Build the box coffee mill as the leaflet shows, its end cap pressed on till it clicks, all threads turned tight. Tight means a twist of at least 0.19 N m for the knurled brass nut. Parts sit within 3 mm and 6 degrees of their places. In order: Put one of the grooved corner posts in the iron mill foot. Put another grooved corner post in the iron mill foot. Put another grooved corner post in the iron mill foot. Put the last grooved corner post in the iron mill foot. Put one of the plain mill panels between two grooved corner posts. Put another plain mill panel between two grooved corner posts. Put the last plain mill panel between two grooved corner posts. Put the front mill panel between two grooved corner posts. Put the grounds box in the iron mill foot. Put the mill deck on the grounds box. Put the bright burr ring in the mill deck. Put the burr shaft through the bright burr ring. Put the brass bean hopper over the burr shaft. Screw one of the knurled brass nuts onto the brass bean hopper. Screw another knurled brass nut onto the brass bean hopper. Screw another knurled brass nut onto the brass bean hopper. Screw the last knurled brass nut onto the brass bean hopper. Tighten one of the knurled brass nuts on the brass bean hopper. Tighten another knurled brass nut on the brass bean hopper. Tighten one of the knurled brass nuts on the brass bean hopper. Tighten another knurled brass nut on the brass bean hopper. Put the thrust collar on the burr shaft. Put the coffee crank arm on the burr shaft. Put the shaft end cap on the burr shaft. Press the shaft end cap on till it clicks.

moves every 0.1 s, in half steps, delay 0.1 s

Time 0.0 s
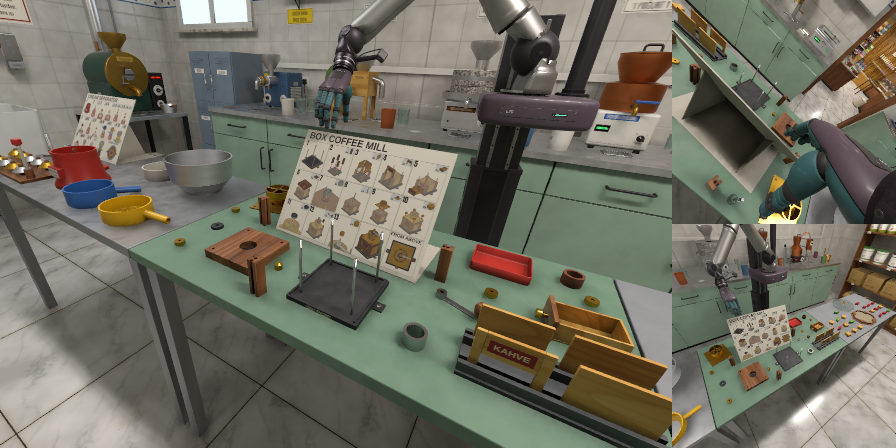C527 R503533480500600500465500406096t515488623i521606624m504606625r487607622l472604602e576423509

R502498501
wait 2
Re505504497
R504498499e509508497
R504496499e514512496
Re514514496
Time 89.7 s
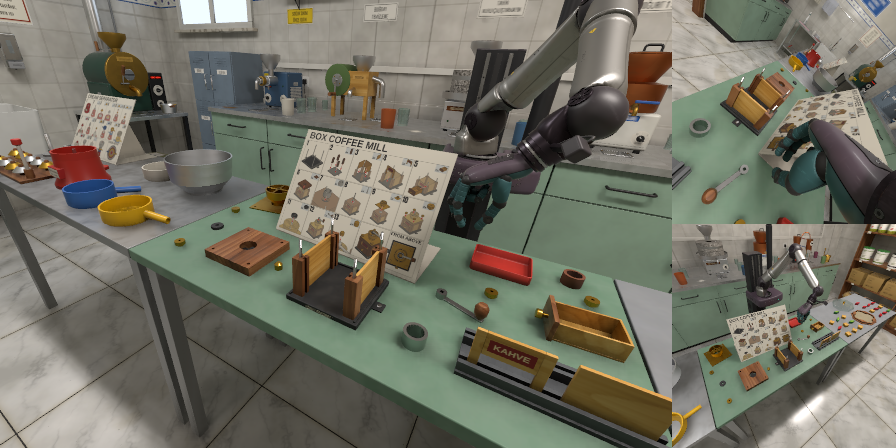C527 R575561381494600502408494538016t515531624i524562625m507562626r490540566l479539559e642467439

B478543514
B483534511
B488525508
B493514505
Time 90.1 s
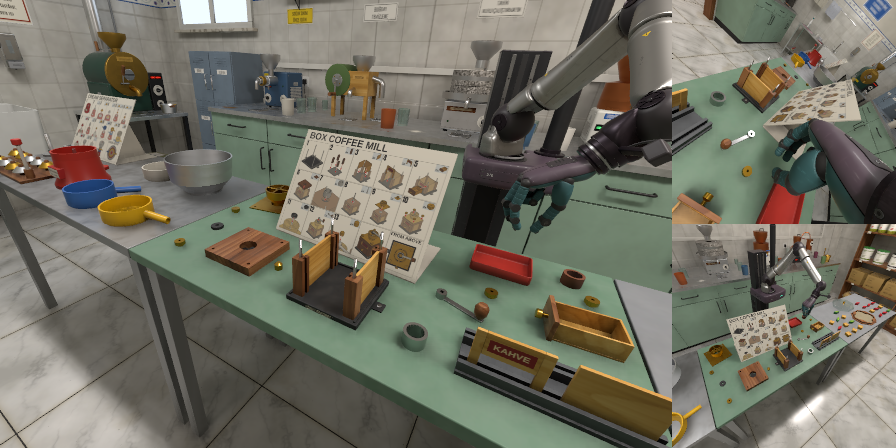C527 R596561381494600502406494535016t515531624i524562625m507562626r490540566l479539559e661467441

hold
hold
hold
hold
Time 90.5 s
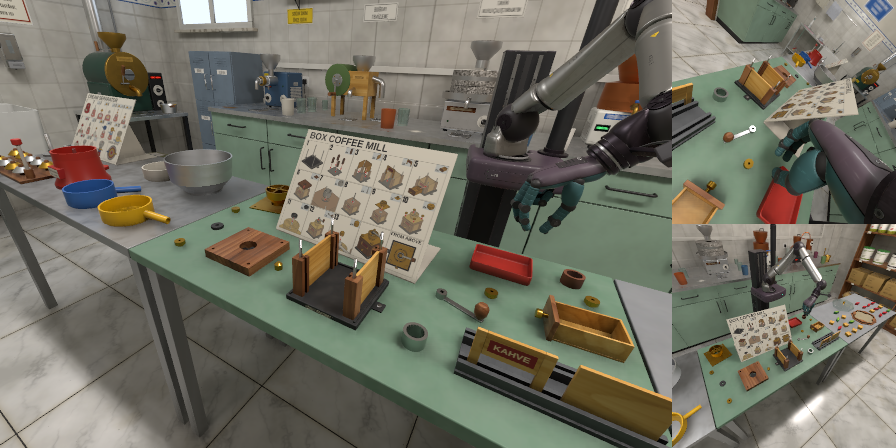C527 R597561381495600502406494535016t515531624i524562625m507562626r490540566l479539559e662467441

hold
hold
hold
R497498482500488500500t500498500i500502500m500502500
R498498460500476500500
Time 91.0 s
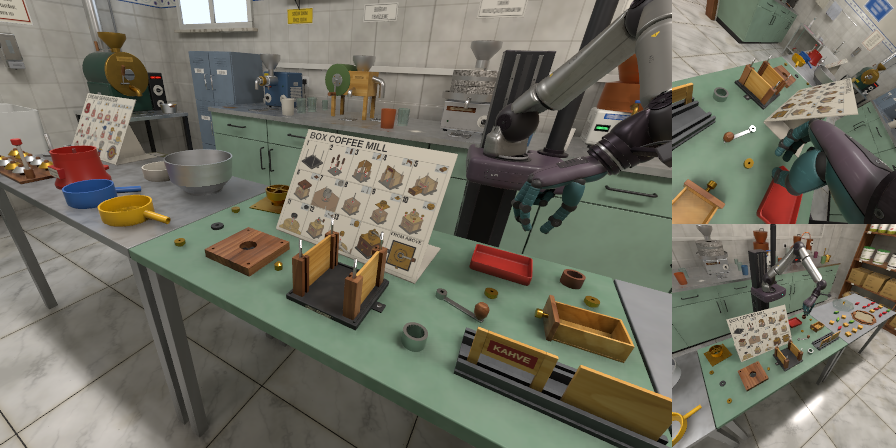C527 R597561381495600502406494534016t515531624i524562625m507562626r490540566l479539559e662467441

R495498429499458497500
R494500408499446497500
R493500391499436497500
R493500382499430497500
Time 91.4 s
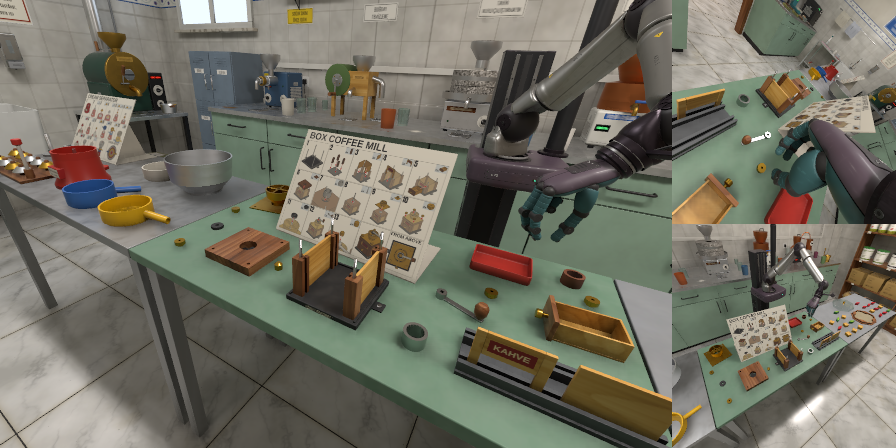C527 R597561368495600501401495510020t515530624i524564625m507564626r490540566l479539559e659469438

R495502377499428496500
R493502376499426496500
R493504376499426497500
R493506376499426497500
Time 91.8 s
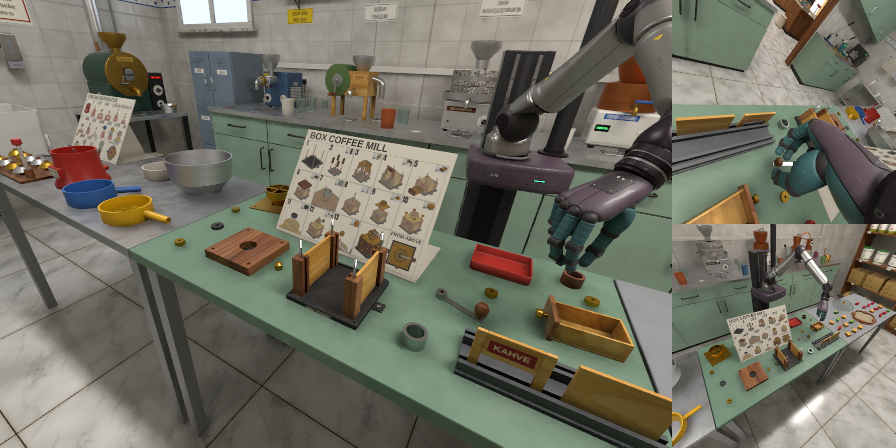C527 R596562346497600500406498467020t515530624i524564625m507564626r490540566l479539559e649472432

R495512377499426497500
R495518379499428496500
R493530391499430497500
R492542405499436497500
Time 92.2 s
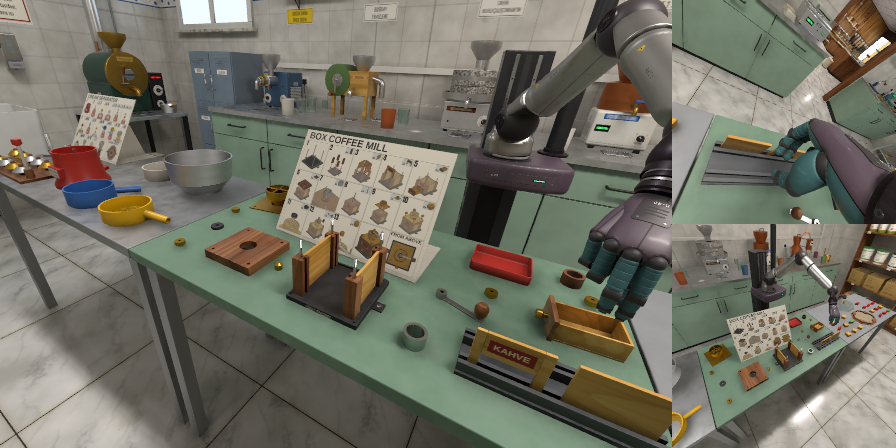C527 R596565325499600501429500430020t515530624i524564625m507564626r490540566l479539559e634481424

R494550439499452497500
R495548469499470497500
R499532491
R500516500
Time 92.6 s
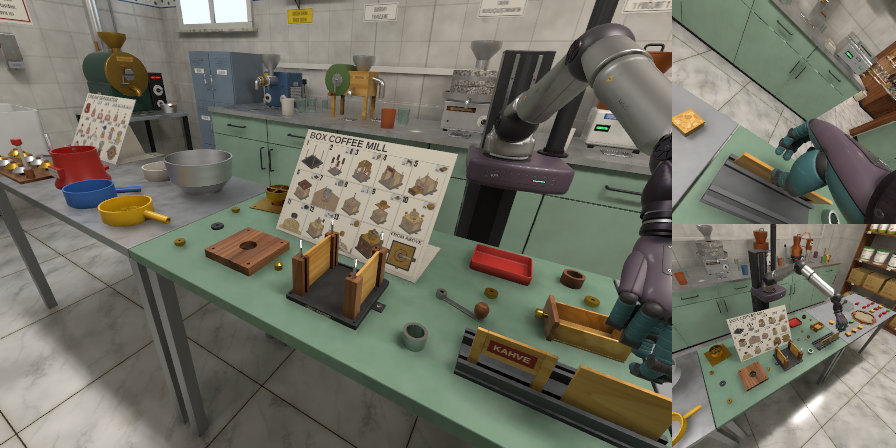C527 R594573314500600501450501413020t515530624i524564625m507564626r490540566l479539559e624490420

R499504502498498499500
hold
hold
hold
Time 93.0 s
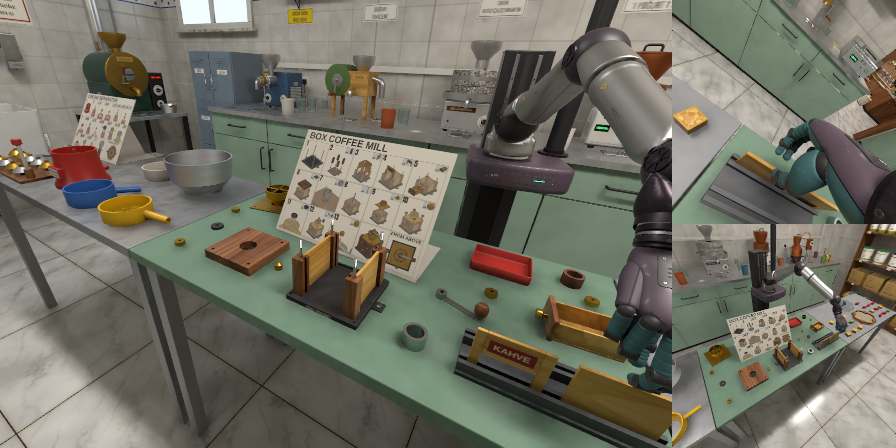C527 R595574314500600500451500413020t515530624i524564625m507564626r490540566l479539559e624490420

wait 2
R501518504
R501540504
R501556504
R499552502
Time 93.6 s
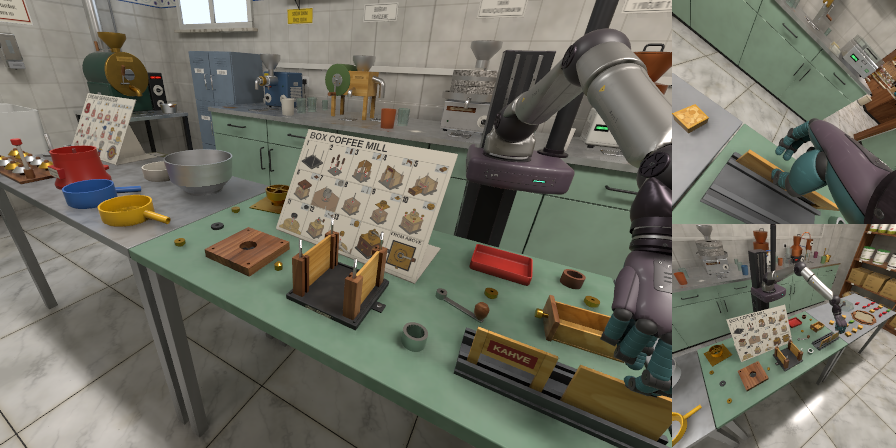C527 R595578314500600500451500413020t515530624i524564625m507564626r490540566l479539559e624492419

R499536502
hold
hold
hold
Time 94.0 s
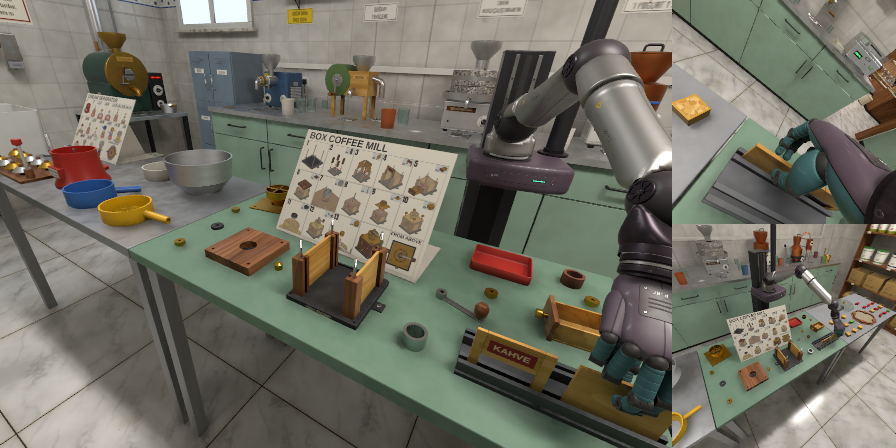C527 R595585314500600500451500413020t515530624i524564625m507564626r490540566l479539559e624495418

Rt500505500i500495500m500494500
hold
Rt500505500i500495500m500494500
Rt500505500i500495500m500496500
